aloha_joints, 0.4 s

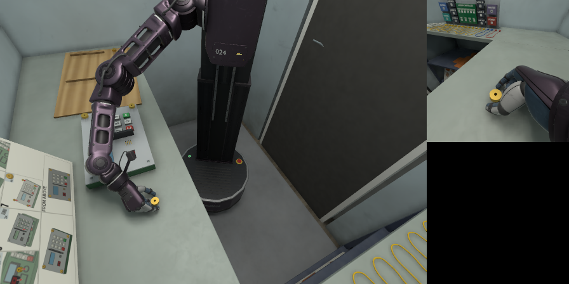R joints 55 41 -80 48 139 -49 -43, 546 -192 863, -27 54 -80, 89 45 0, 24, tips 13 14 105, 13 64 105, 5 37 62, -9 35 54, -17 32 48. Torso joints 754. Base. Camera 810 -28 1501, -64 0 -77, -8 99 7
[0.961, 0.708, -1.403, 0.839, 2.424, -0.848, -0.748, 0.29, 0.013, 0.014, 0.105, 0.013, 0.064, 0.105, 0.005, 0.037, 0.062, -0.009, 0.035, 0.054, -0.017, 0.032, 0.048, 0.754, 0.000, 0.000, 0.000]

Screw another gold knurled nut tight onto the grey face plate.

[1.068, 0.791, -1.559, 1.117, 2.148, -0.636, -0.637, 0.29, 0.013, 0.014, 0.105, 0.013, 0.064, 0.105, 0.005, 0.037, 0.062, -0.009, 0.034, 0.055, -0.018, 0.032, 0.049, 0.754, 0.000, 0.000, -0.001]
